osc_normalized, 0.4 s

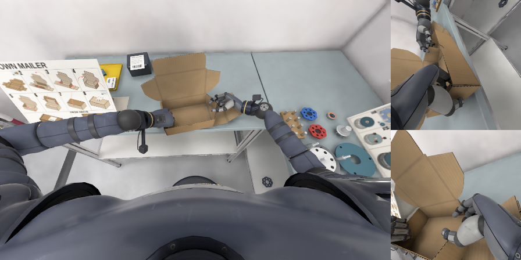R 493 -104 916, -16 92 -35, 98 18 4, 20, tips 27 22 124, 18 69 125, 6 43 72, -10 40 65, -21 39 59. L 421 118 885, 40 12 -91, -21 98 4, 5, tips 15 -30 123, 20 -52 122, 6 -48 70, -10 -42 59, -21 -40 56. Base. Head -2 64. Camera 105 -5 1451, 44 -2 -90, -4 -100 0

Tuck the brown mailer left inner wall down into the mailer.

[0.000, 0.000, 0.000, 0.000, 0.000, 0.000, 0.14, 0.000, 0.000, 0.000, 0.000, 0.000, 0.000, 0.000, 0.000, 0.000, 0.000, 0.000, 0.000, 0.000, 0.000, 0.000, 0.000, 0.000, 0.000, 0.000, 0.000, 0.000, 0.25, 0.000, 0.092, 0.006, -0.010, -0.096, 0.005, -0.001, 0.006, 0.020, -0.001, 0.014, 0.033, 0.001, 0.002, 0.013, 0.000, 0.000, 0.000, 0.000, 0.000]
